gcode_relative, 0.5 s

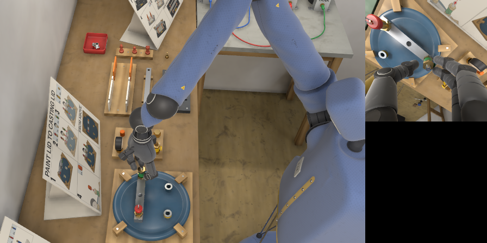R 666 32 132, 0 0 -100, 73 -68 0, 33, tips 0 -29 176, 15 27 178, -15 27 178. Base. Camera 467 826 1389, 6 -63 -77, -98 -19 7

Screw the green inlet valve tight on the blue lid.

G91 G1 X0.2 Y-0.5 Z-0.3 A0.0 B-0.5 C-0.4 S24.6
M100 (thumb) 0.0 3.9 0.0
M100 (index) 0.0 -4.8 0.1
M100 (middle) 0.0 -5.0 0.0
